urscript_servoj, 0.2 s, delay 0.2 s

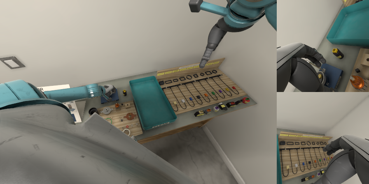R joints 90 5 -62 94 51 -112 73, 459 22 577, 0 0 -100, 100 0 0, 96, tips 15 -12 123, 21 106 124, 4 106 125. L joints -21 59 -14 106 11 -43 63, 339 443 155, 3 2 -100, -95 -31 -3, 67, tips 15 -7 124, 24 -87 125, 6 -89 125. Torso joints 591. Base. Camera 76 41 781, 51 33 -79, 55 -84 0
servoj([1.5690, 0.0823, -1.0903, 1.6475, 0.8978, -1.9477, 1.2684]) # right
rq_move(0) # right
set_thumb([0.015, -0.012, 0.123]) # right
set_index([0.021, 0.106, 0.124]) # right
set_middle([0.004, 0.106, 0.125]) # right
servoj([-0.3626, 1.0314, -0.2386, 1.8472, 0.1869, -0.7430, 1.1068]) # left
rq_move(78) # left
set_thumb([0.015, -0.007, 0.124]) # left
set_index([0.024, -0.087, 0.125]) # left
set_middle([0.006, -0.089, 0.125]) # left
set_torso([0.591])
set_base([0.000, 0.000, 0.0000])

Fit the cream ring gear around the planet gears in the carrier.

servoj([-0.4480, 0.9119, -0.3286, 1.9334, -0.0094, -0.6957, 1.0415]) # left
rq_move(81) # left
set_thumb([0.015, -0.006, 0.124]) # left
set_middle([0.006, -0.086, 0.125]) # left
set_base([0.000, 0.000, 0.0004])
